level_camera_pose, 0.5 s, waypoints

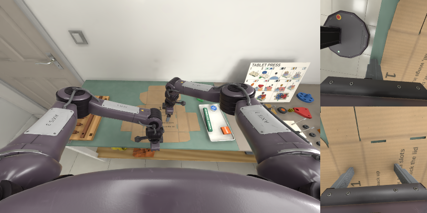R 52 679 422, -9 100 0, 1 0 -100, 103. L -31 677 193, -2 100 -1, -9 1 100, 0. Base. Head 0 54. Camera 695, 0 81 58, 100 0 0
R513670356491600500501500400103 L492669298498600499491501600000 B500500500 E500500

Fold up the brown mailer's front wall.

R513673355491600500501500400104 L492670299498600498491501600000
